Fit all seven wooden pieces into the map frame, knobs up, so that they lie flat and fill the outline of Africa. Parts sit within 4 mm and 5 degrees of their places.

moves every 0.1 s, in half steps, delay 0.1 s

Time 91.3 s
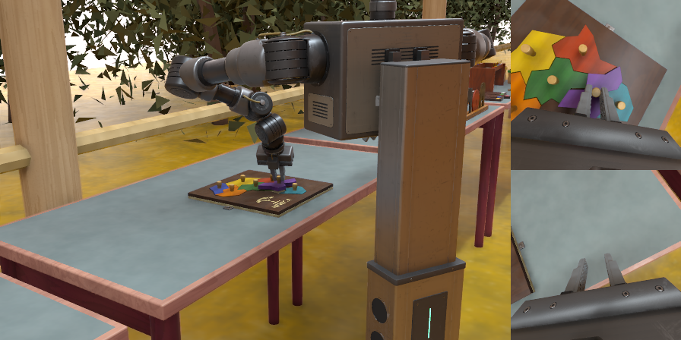C515 R600606749468585542579499562033e681524720 L516624691513586549597500475016e449536650

L501500502
L500504503
L500508503
L500510500
L500510500
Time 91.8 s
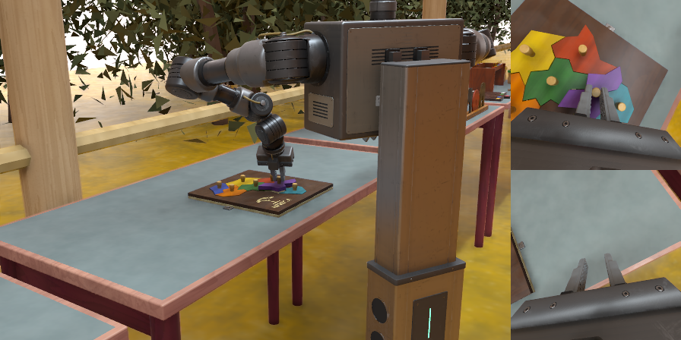C515 R600606749468585542579499562033e681524720 L516625692513586549597500475016e449537650

L500510500
L500510500
L502508499
L502508499
L500506500
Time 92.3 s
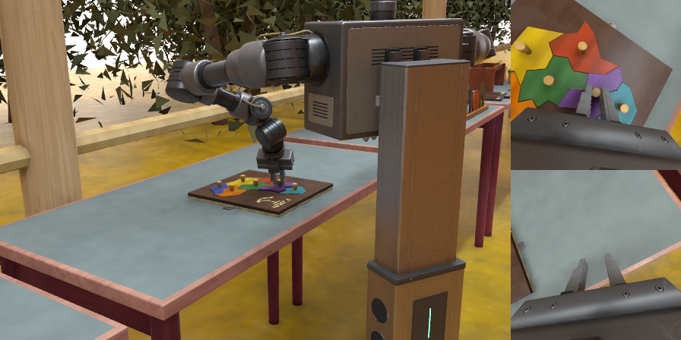C515 R600606749468585542579499562033e681524720 L516628692513586549597500475016e449539649

L500504500
hold
hold
L499500498500500500516
hold
hold
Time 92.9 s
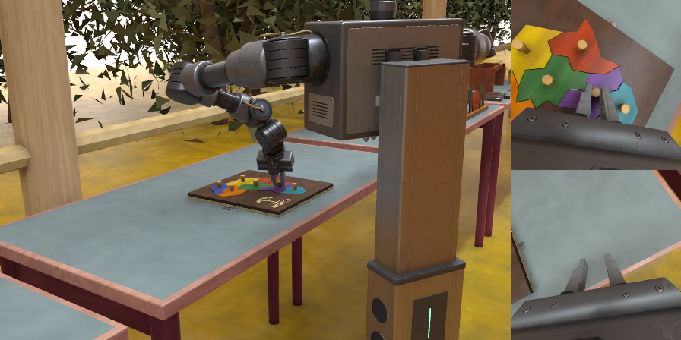C515 R600606749468585542579499562033e681524720 L516629692513586549597500475016e449540649

hold
hold
hold
L502494499
L502482499e502480509
L496464501e499462508
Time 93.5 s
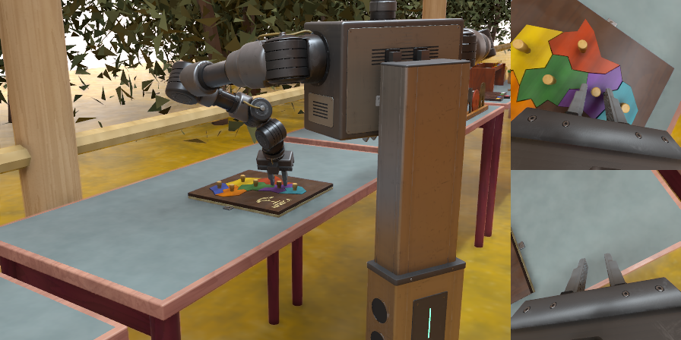C515 R600606749468585542579499562033e681524720 L516628691513586549597500475032e449540649

L484446502e488446501
L461438505500494500500
L428446505500486500500
L401458506502480499500
L388472504502478499500
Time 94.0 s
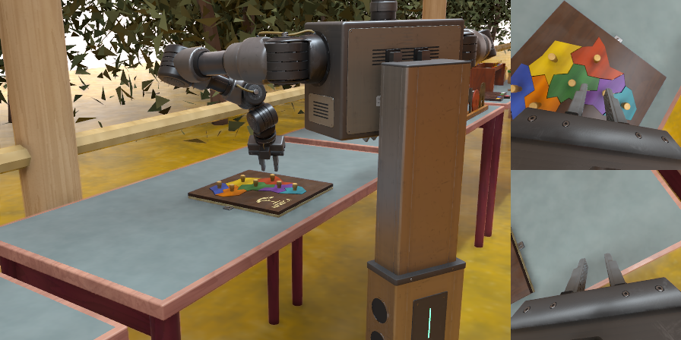C515 R600606749468585542579500562033e681524720 L506615693510586550598500481032e444528646

L385480499500478500528e445476424
L387480492501478502500e452476423
L389480485501476502500e457480419
L393480480503476500500e457484416
L395480476502478499500
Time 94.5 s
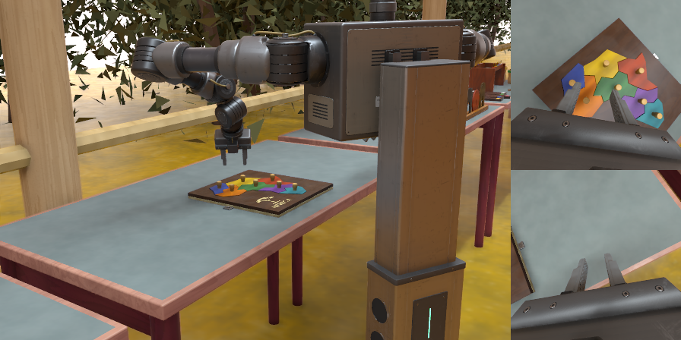C515 R600606749468585542579499562033e681524720 L478610691500585552600500501059e431522626

L399482472500480500500
L419486474500482500500
L441488483501486502500
L466492489501492502500
L486496495
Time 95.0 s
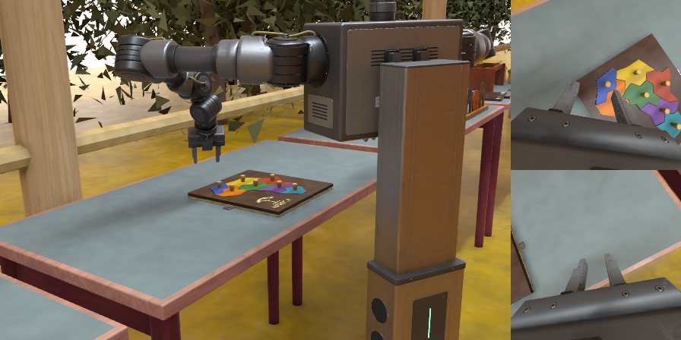C515 R600605749468585542579499562033e681524720 L457606685492585552599500516060e424519608

L497500500
hold
hold
hold
hold
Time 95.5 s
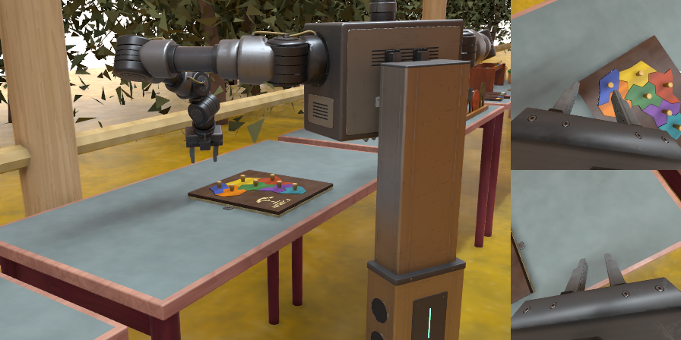C515 R600606749468585542579499562033e681524720 L456606685491585552599500516060e423519606

hold
hold
hold
hold
hold
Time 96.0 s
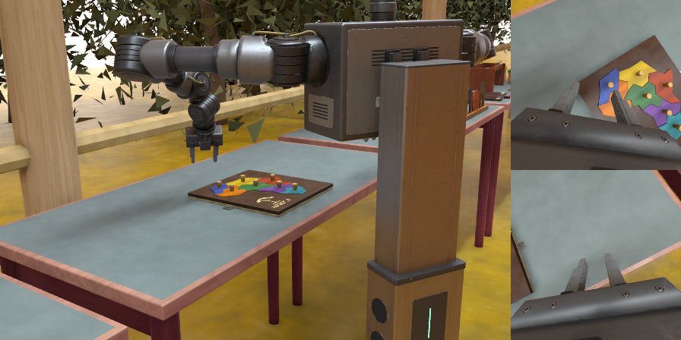C515 R600606749468585542579499562033e681524720 L456606685491585552599500516060e423519606

done
